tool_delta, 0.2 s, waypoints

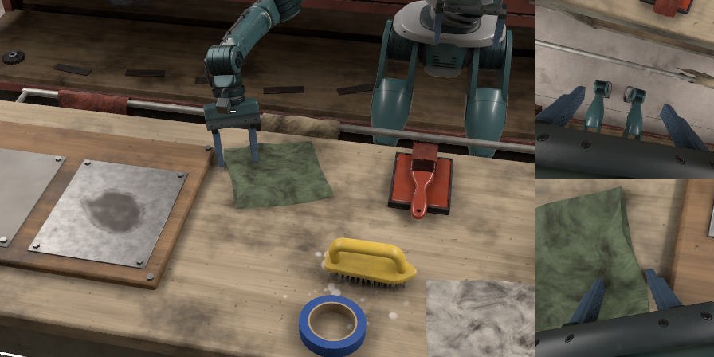R -88 1026 1245, 10 91 -40, -99 3 -16, 60. L 398 844 1404, 0 100 0, -98 0 22, 110. Camera 1902, -2 66 75, 100 2 0

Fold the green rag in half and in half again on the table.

R497496506501499500460 L501500500
